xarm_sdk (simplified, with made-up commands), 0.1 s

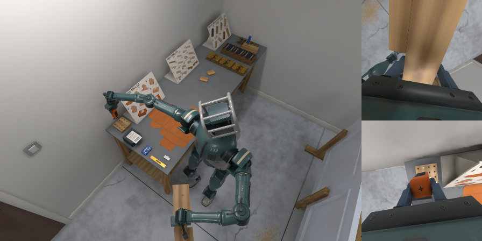R 327 -812 248, 4 -21 -98, -97 -23 1, 42. L 525 182 247, 1 0 -100, 76 -65 1, 76. Base. Camera 672 307 1614, -41 -40 -82, -71 70 1
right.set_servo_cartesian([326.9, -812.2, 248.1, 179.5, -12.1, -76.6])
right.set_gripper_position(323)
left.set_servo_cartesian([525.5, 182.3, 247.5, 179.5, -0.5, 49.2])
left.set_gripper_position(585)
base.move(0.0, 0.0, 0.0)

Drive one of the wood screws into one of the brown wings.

right.set_servo_cartesian([325.5, -812.5, 244.1, 179.5, -12.2, -76.6])
right.set_gripper_position(248)
left.set_servo_cartesian([524.4, 182.5, 250.0, 179.6, -0.3, 49.2])
left.set_gripper_position(508)
